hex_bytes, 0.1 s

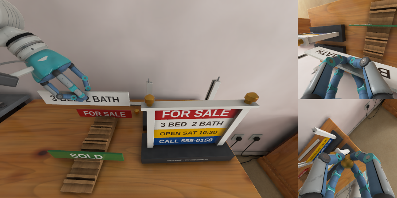R 325 92 178, 9 89 44, -1 45 -90, 21, tips 0 -17 123, 17 0 123, 0 18 123, -17 0 123. L -188 176 248, 50 87 -3, -64 35 -68, 5, tips 0 8 123, 9 0 122, 0 -10 122, -10 0 123. Base. Head 26 37. Camera 428, 0 60 80, 100 0 0

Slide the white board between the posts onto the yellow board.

800800800800800800F3480080080080080080080080080080080080084A6E17F5800800800FFF800800800800800800800800800800800800800800800800800
